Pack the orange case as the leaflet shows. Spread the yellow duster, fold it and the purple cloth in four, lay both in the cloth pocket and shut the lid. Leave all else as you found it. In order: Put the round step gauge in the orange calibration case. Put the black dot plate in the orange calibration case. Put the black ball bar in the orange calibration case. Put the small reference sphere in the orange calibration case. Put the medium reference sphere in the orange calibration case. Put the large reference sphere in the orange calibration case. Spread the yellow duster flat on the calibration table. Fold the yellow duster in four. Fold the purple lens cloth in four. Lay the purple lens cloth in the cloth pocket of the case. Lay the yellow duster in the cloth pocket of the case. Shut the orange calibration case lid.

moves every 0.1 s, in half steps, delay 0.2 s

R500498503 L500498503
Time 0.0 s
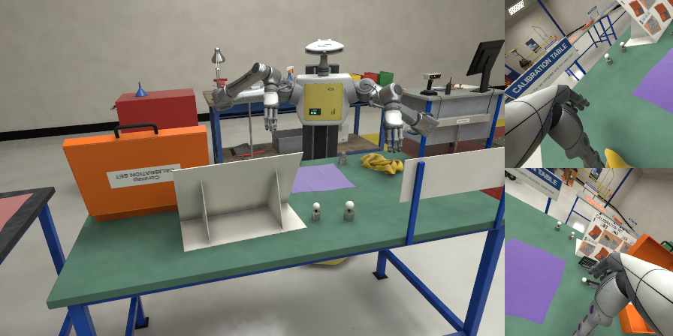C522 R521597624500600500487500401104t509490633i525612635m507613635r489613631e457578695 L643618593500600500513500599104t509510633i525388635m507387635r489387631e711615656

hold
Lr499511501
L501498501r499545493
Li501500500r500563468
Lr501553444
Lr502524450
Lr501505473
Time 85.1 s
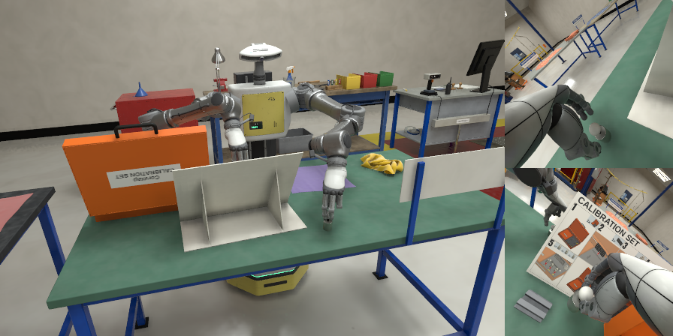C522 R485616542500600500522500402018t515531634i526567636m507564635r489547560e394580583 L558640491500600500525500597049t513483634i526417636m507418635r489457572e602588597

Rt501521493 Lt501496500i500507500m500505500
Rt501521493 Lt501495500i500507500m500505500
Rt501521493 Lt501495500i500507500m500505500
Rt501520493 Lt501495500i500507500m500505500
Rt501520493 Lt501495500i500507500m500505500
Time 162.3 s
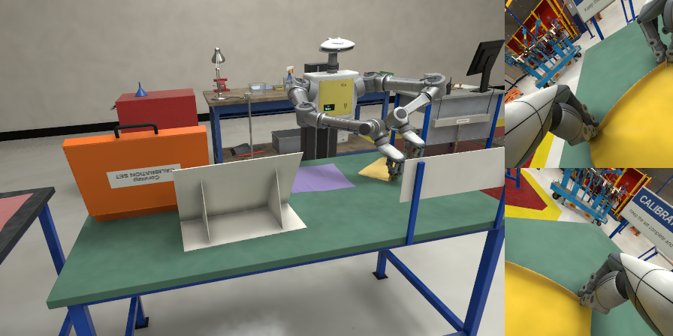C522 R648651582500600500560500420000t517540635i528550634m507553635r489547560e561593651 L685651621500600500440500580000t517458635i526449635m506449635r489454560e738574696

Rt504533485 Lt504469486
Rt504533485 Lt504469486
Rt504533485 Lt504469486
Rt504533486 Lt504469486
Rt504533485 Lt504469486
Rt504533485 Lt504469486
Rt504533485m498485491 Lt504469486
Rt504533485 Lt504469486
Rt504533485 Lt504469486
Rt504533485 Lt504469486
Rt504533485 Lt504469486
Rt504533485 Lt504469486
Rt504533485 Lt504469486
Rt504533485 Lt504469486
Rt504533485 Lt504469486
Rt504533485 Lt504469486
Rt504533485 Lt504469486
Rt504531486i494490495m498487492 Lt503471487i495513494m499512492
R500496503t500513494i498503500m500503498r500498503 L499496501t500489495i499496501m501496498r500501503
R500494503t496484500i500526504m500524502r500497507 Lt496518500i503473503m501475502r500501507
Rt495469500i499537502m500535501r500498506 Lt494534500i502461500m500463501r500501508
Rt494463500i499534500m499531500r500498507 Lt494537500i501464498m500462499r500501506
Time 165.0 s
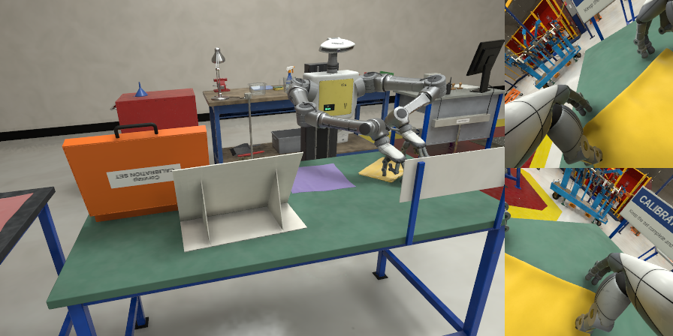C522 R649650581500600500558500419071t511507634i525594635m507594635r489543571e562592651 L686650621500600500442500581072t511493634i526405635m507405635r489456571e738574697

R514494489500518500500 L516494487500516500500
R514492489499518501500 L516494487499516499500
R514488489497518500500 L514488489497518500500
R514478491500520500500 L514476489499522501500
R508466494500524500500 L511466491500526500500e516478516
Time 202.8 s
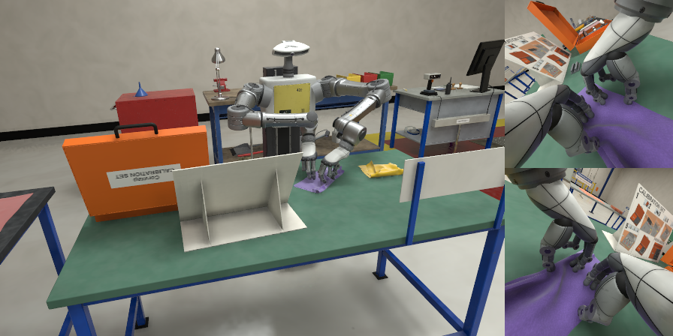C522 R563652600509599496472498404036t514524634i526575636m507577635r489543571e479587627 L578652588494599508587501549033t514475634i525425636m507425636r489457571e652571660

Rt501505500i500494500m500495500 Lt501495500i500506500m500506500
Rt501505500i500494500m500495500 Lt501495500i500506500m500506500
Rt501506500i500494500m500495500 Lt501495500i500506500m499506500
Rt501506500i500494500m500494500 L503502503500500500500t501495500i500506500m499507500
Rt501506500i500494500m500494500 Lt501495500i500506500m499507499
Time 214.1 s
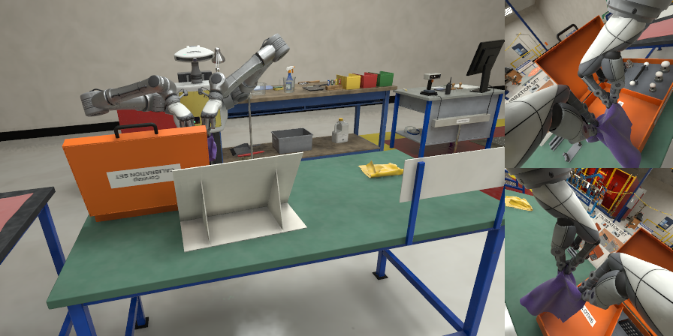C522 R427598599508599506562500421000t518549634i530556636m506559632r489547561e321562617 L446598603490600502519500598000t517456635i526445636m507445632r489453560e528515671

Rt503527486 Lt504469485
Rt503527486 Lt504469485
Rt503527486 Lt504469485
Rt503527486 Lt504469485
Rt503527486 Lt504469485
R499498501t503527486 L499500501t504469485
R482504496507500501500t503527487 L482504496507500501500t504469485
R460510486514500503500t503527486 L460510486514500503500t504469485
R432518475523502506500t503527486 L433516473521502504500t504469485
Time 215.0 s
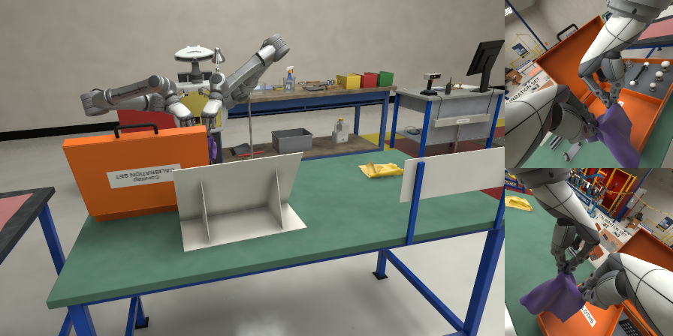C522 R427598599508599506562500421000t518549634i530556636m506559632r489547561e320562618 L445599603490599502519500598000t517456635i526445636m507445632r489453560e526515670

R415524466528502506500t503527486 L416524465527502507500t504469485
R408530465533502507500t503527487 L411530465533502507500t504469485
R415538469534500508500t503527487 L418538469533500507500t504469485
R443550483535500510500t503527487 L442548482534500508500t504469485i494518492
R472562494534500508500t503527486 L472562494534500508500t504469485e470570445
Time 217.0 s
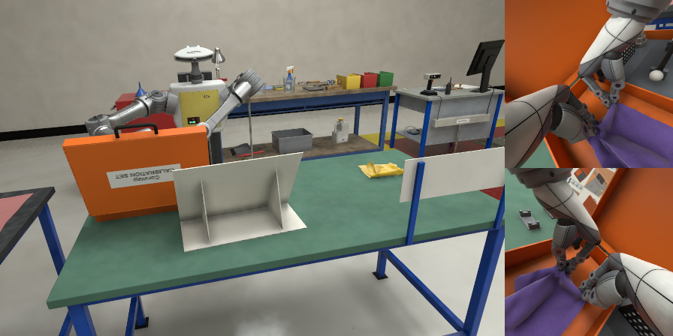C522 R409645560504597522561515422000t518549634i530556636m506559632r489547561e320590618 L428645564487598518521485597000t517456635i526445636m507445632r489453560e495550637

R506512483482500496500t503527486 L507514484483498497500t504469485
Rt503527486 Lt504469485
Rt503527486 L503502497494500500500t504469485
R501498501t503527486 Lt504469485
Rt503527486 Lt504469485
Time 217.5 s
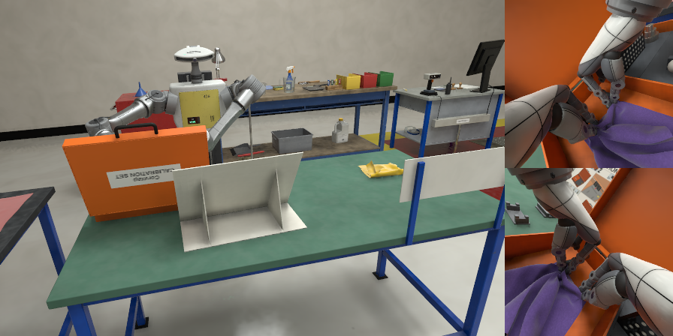C522 R410650554507599507561501421000t518549634i530556636m506559633r489547561e320593619 L429650558491600503520499598000t517456635i526445636m507445632r489453560e497558636

Rt503527486 Lt504469485
R501498501499500499500t503527486 Lt504469485
Rt502520490i492486494m500495497r500499501 Lt503476489i496513494m499503498r500501501
R501496501t499502497i495498498m500502500r500498505 L503496503t500493496i499500498m500495501r500503506
Rt498487500i497510500m501508502r500497510 Lt498508499i499490500m500488503r500502507
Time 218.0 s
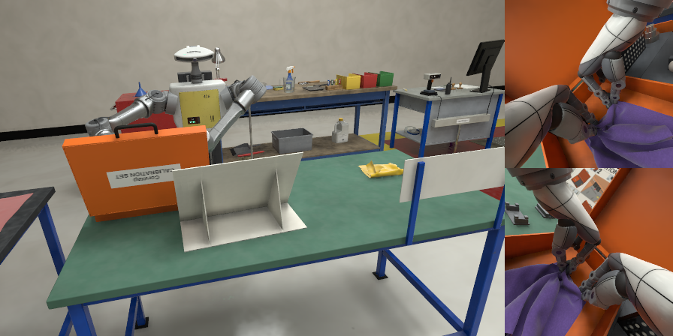C522 R410650553508599506561500421000t518549634i530556636m506559633r489546561e319593619 L429650557490600502520500598000t517456635i527445636m507445632r489453561e497558636

Rt497483501i497511499m501509503 Lt498513500i499487500m500488503r500503508
R500498503t497482502i498512499m501509503r500499506 Lt497515501i499487500m500490503r500501506
R500496503t499492501i499506499m500503501 Lt499507501i499493500m500496501
R500486494t500499500i500501500 L504486496t500501500i500498499m500499500
R499470482 L511472486t500499500i500501500m500501500
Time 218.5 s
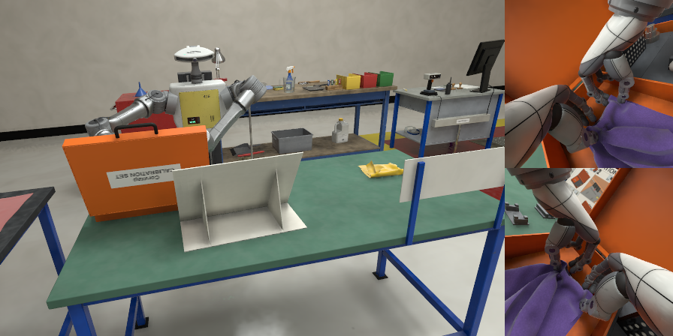C522 R410650553508599506561500421022t515532634i525569635m507570636r489543571e319593619 L429650557490600502520500598021t516468634i526431635m507431635r489457570e498558636

R490450484499502501500 L517452491499506499500e489460506
R477432500497506503500 L518438510499512496500
R459422519494510506500 L517430531496520493500
R448422530493514510500 L519436547496530490500
R438430531493516510500 L513450549496536490500
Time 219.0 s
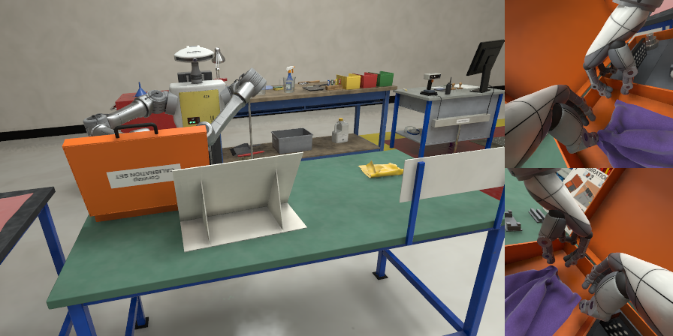C522 R407639551507600505559500419020t516533634i526569636m507569635r489543572e318589619 L432640556492600502526500597020t516468634i526431635m507431636r489457571e497550638

R432438526494518509500 L504462547497538492500
R425450516497516506500 L487478541500538494500
R419458510500514503500 L472490534500538497500
R415466506501514501500 L460498531500540497500e472490497
R415468503501514501500 L458502531500540500500
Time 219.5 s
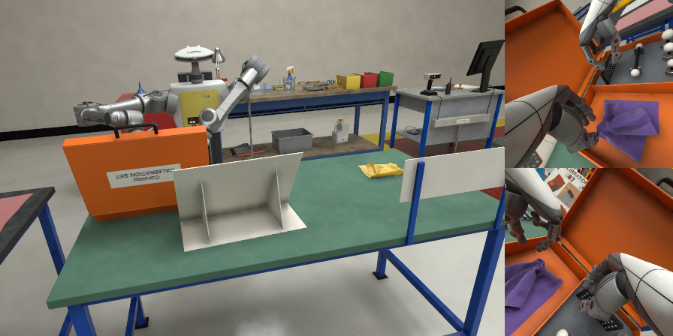C522 R387623556501600499546498411020t516533634i526569636m507569635r489543572e303574628 L431629568499600499558501582020t516468634i526431635m507431636r489457571e501535644

R419468504501512501500 L455506528500538500500
R424470506501512501500 L453512527500538500500
R432478506500512500500 L448520524501538499500
R443484506500510500500 L445528519500536500500
R458490506500508500500 L452530514500530500500
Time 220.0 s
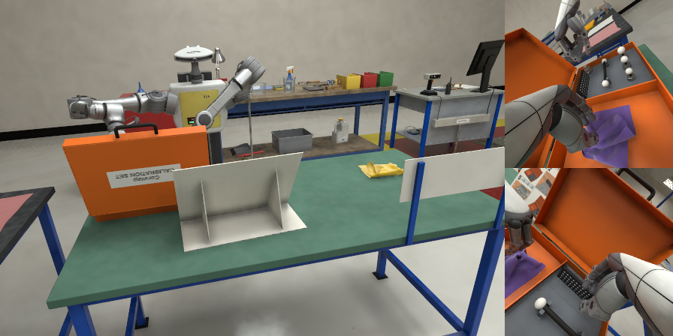C522 R366616557501600499535499406020t516533634i526569636m507569635r489543572e292569639 L419632574500600499582500557020t516468634i526431635m507431636r489457571e498541641

R470492504 L462524510500524500500
R484494504 L479512507
hold
L501498501499500501500
hold
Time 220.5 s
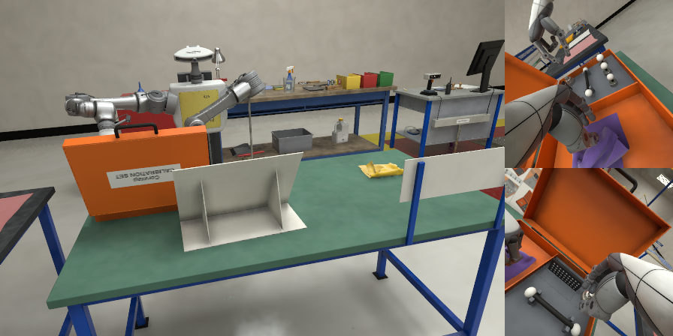C522 R359615557501600499532499405020t516533634i526569636m507569635r489543572e289567643 L411637575500600500590500543020t516468634i526431635m507431636r489457571e496552637

hold
hold
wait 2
L504496504
hold
hold
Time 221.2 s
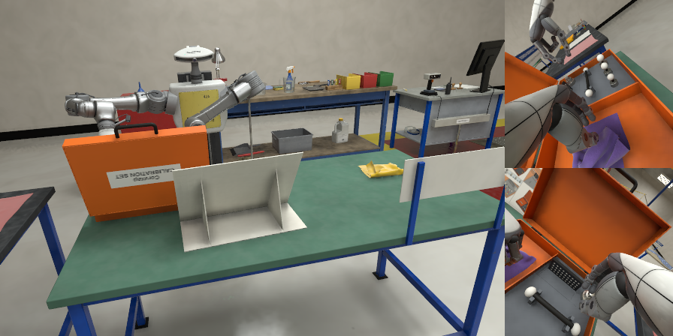C522 R359615557501600499532499405020t516533634i526569636m507569635r489543572e289567643 L411637575500600500590500543020t516468634i526431635m507431636r489457571e497552637

hold
L497504497500494500500t500498500i500503500m500503500e482500496
L496510490500486500500i500501500m500502500e467490496
L494514486500480500500t501489497i499506498m500506497r500500498e459486496
L496516484500476500500t500498500i500502500m500501500r501500500e459486499
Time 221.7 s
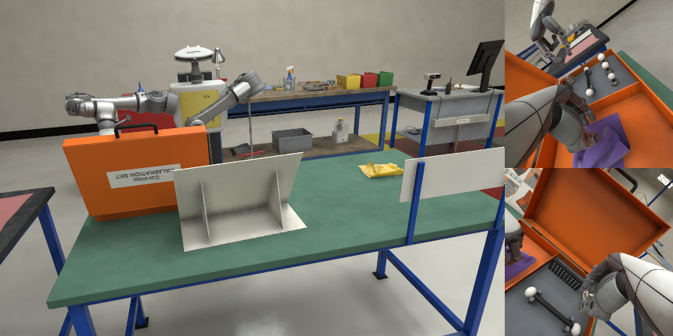C522 R359614557501600499532499405020t516533634i526569636m507569635r489543572e289567643 L411638574500600500589500545018t516467634i526433636m507433636r489457571e496552637

L496516484500476500500t500496499i500502499m500502499r501500500e453486499
L496516484500476500500t500490497i499505499m500505499r500500498e448486499
L496514484499476499500t499503501i500499501m500499501r499500501e446486500
L496518484499478499500t500497499i500502500m500502500r499500499e458502497
L496524490497482500500t499507502i501497501m500496501r500500502e483526492
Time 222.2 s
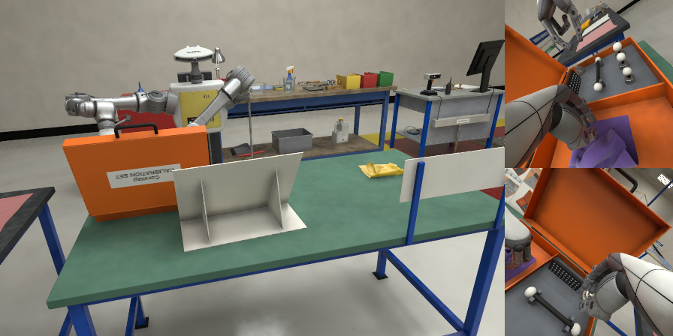C522 R359614557501600499532499405020t516533634i526569636m507569635r489543572e289567643 L409643569500600501577499564002t518457632i525438634m507438634r489457570e482545637

L499532496499488501500t499504501
L501536499m500498501
L501530501
L501518504
hold
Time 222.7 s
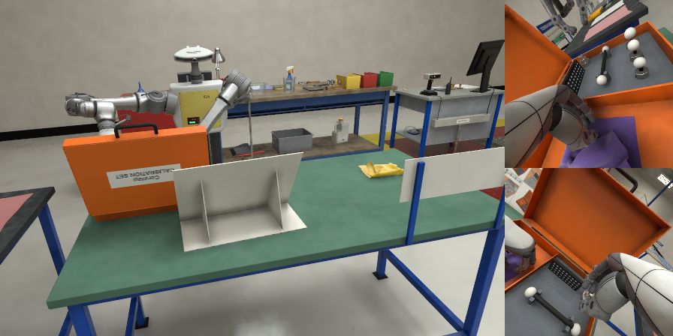C522 R359615557501600499532499405020t516533634i526569636m507569635r489543572e289567643 L408651567500600500571500571012t516464634i526436635m507435635r489457572e481552635

L503506506
Lm500499500
Lt500502501i500496501m500496501
L504504507t499506500i500491501m501491501
L507504510t498511500i500486501m501487501
L509504511t498515499i500481500m501483500
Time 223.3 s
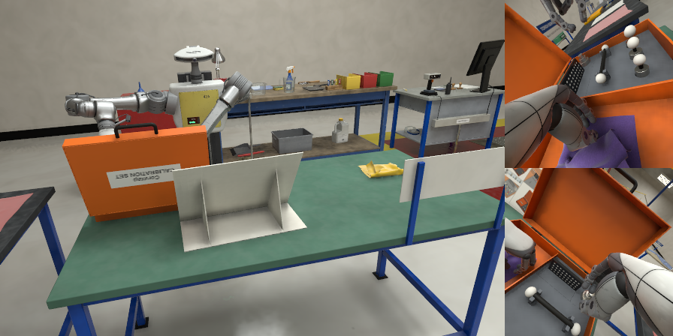C522 R359614557501600499532499405020t516533634i526569636m507569635r489543572e289567643 L408651567500600500571500571013t516465634i525436635m506435635r489457572e482553635

L507502510t497519499i500480499m500480500
L507502510t497521499i500481498m500478500
L507502510t497521499i500488499m499478500
L509500511t497520498i500495500m499479499
L509500511t497519498i500498501m499481499
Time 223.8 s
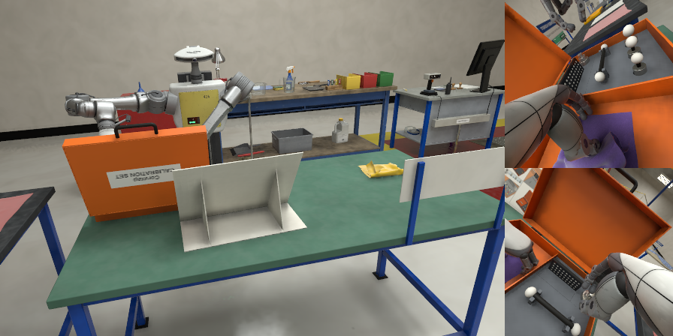C522 R359615557501600499532499405020t516533634i526569636m507569635r489543572e289567643 L410651568500600500571500571058t513484633i525408634m507412634r489457572e485553635

L507500510t498516498i500496501m500494500
L507500510t499505501i500492501m500501502
L507498510t500499502i500490500m501502502
L507500510t500498502i500490500m500498501
L506500508i500491500m500497501
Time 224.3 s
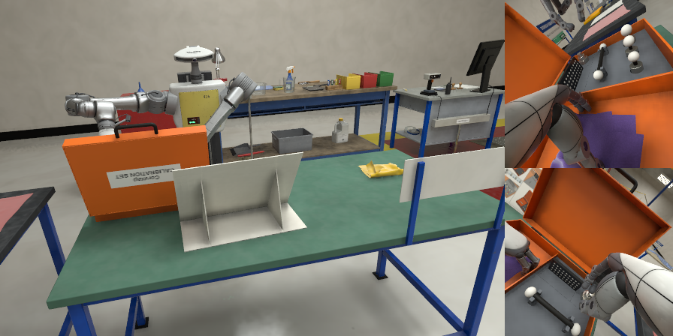C522 R359614557501600499532499405020t516533634i526569636m507569635r489543572e289567643 L411651569500600500571500571094t509508632i525400635m506394634r489457572e488554636

L506500511t500501501i500496500
L507500510
L507500510i500502500
L507500510m501501500
L507500510
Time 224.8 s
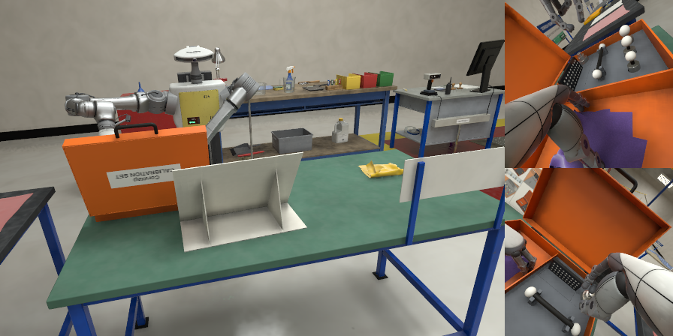C522 R359614557501600499532499405020t516533634i526569636m507569635r489543572e289567643 L412651571500600500571500571100t509506634i525391635m506390635r489457572e491554636

L507500510
L509500508m500502500
L509500508
L507500510
L507500510
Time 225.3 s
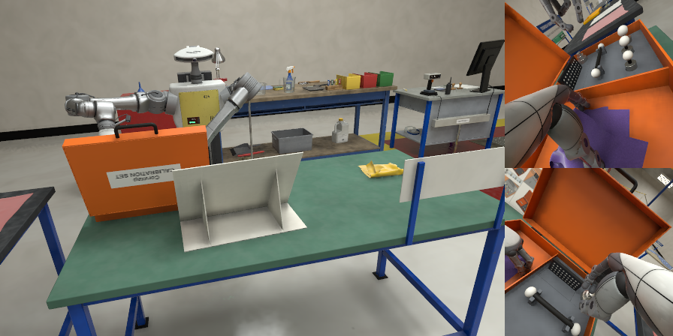C522 R359614557501600499532499405020t516533634i526569636m507569635r489543572e289567643 L414651572500600500571500571099t509506634i525392635m507390635r489457572e492554636

L507500510m500502500
L506500508t500501499
L506500508
L509500508
L509498508
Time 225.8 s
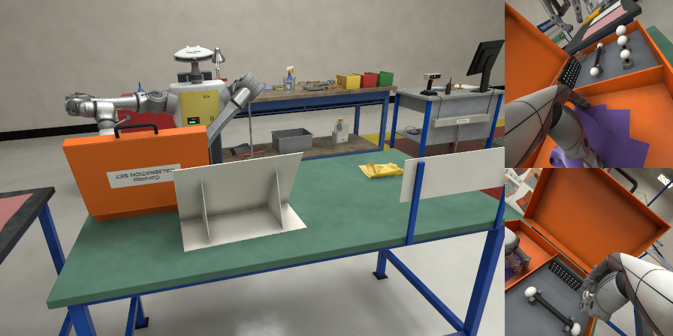C522 R359614557501600499532499405020t516533634i526569636m507569635r489543572e289567643 L415651574500600500571500571098t509506634i525392635m507391635r489457572e495555636

L509480508
L509458508
L511432506e483426517
L514420503t500500501m500499500
L514422500
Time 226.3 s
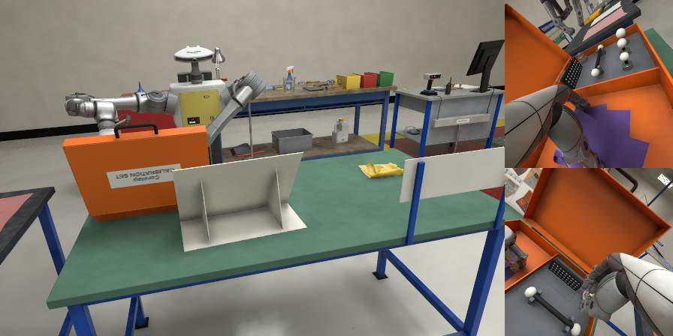C522 R359615557501600499532499405020t516533634i526569636m507569635r489543572e289567643 L417646575500600500571500571099t509507633i525392635m507392635r489457572e497548639

L511440503
L508466503t500499500
hold
hold
hold
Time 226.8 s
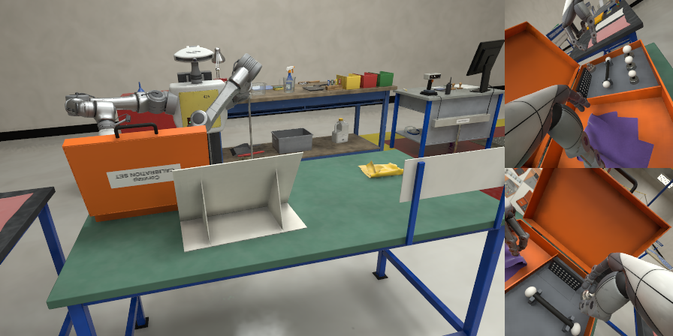C522 R359614557501600499532499405020t516533634i526569636m507569635r489543572e289567643 L419631575500600500571500571099t509507634i525392635m507392635r489457572e493534643

hold
hold
hold
L501500507
hold
L501500504
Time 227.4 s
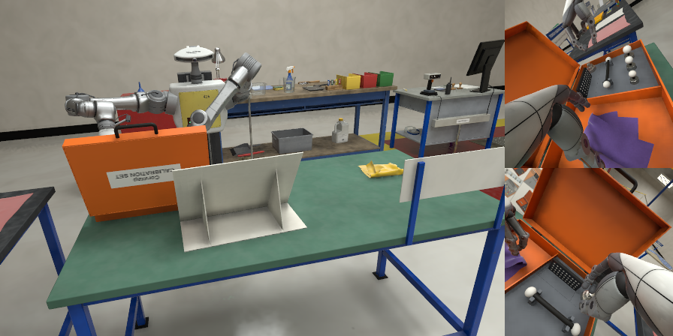C522 R359614557501600499532499405020t516533634i526569636m507569635r489543572e289567643 L419632575500600500571500571099t509507634i525392635m507392635r489457572e493534643

hold
hold
L501502507497492500500t501497500i500504500m500504500
L503506511496482501500t501493500i500507500m500507500
R503498503 L503508517492472503500t502491500i500509500m500510500
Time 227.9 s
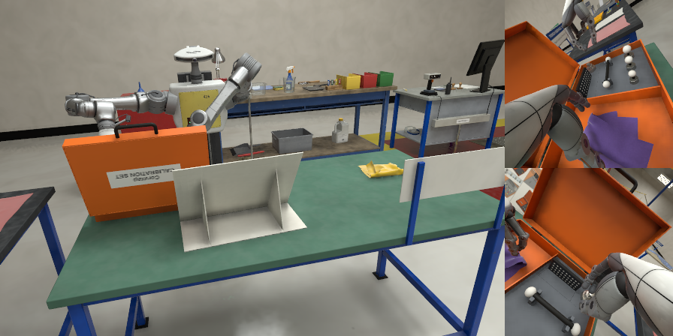C522 R359615557501600499532499405020t516533634i526569636m507569635r489543572e289567643 L419632575500600500569500572097t509506634i525393635m507392635r489457572e494535643

L503508517490468504500t502490500i500510500m500510500
L500510517487464504500t502490500i500505500m500505500
L499510516487462504500t501495500i500505500m500505500
L500510517487462504500t500499500i501500500m500501500
L500510517487462504500t500494500i500504500m500505500r500500499e494534489
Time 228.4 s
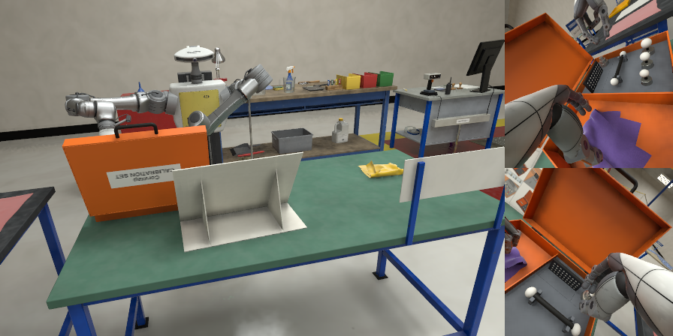C522 R359615557501600499532499405020t516533634i526569636m507569635r489543572e289567643 L419634578499600491546509588071t512492634i525405635m507404635r489457572e506549640

L501512518487462504500t500499500i500501500m500501500r500500499e482528487
L500514520489462503500t500496500i500502500m500502500
L499516521489462503500t500501500i500501500r500500501
L499516521489462503500r500500501
L499518524489462503500
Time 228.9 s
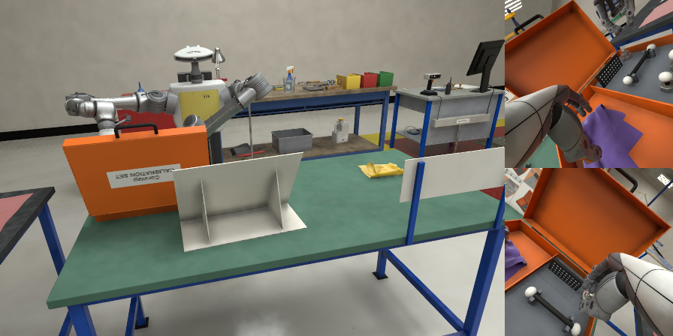C522 R359615557501600499532499405020t516533634i526569636m507569635r489543572e289567643 L419637581500598480513520597065t512489634i526407635m507408635r489457571e503557638

L500518523489462500500e452524486
L500524520489466500500e449530486
L499530518492472500500e458532489
Re504496496 L500536511496484501500e472534492
L500534506
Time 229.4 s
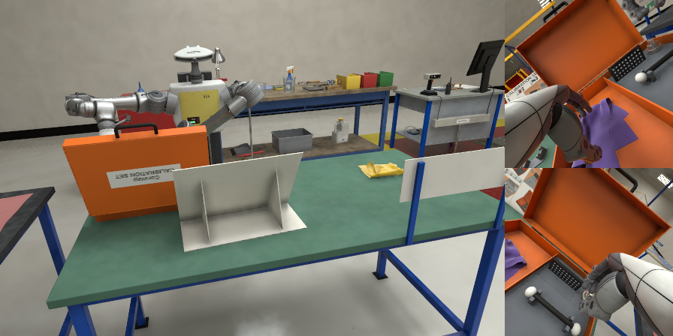C522 R359614557501600499532499405020t516533634i526569636m507569635r489543572e289567643 L419643586505596471483529594065t512490634i526408635m507408635r489457572e493564634

L499522501
L492518500
L479508493
L465506487
L456506482
